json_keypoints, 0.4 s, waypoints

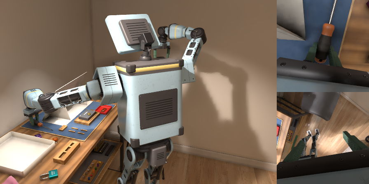R 436 -362 1259, 0 0 -100, 0 -100 0, 110. L 430 638 878, 0 0 -100, -62 78 0, 32. Base. Camera -1089 600 1728, 82 -41 -40, -43 -90 3
{"right": {"points": [435.5, -362.3, 1379.4, 435.6, -297.1, 1259.4, 435.7, -427.1, 1259.3]}, "left": {"points": [430.5, 638.8, 998.4, 414.3, 658.7, 878.4, 446.4, 618.2, 878.5]}, "base": [0.0, 0.0, 0.000]}

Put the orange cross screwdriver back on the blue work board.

{"right": {"points": [435.6, -362.2, 1379.4, 435.6, -297.0, 1259.5, 435.7, -427.0, 1259.4]}, "left": {"points": [430.8, 638.5, 996.6, 424.1, 646.2, 876.6, 437.0, 630.0, 876.6]}}
